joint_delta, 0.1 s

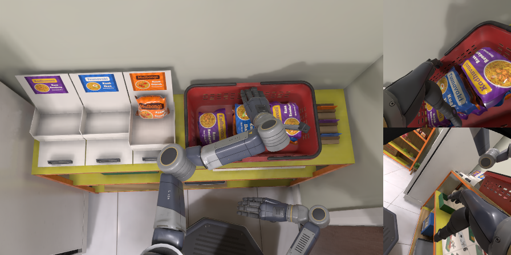R joints 71 -14 -50 100 54 -114 -100, 288 -50 727, -3 50 -87, -6 86 50, 96, tips 15 -12 123, 21 106 124, 4 106 125, -13 107 122, -28 104 102. L joints 3 74 -57 77 26 -107 61, 580 29 958, -2 7 -100, -97 -25 0, 96, tips 15 33 109, 21 -125 110, 4 -127 111, -13 -127 108, -30 -122 87. Torso joints 494. Base. Camera 207 163 2061, 26 5 -96, 21 -98 0

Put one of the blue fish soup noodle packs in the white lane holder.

R500500501500500500499500t500500500i500500500r500500500 L506461481503479531514500t500500500i500500500m500500500r500500500l500500500 B500500500
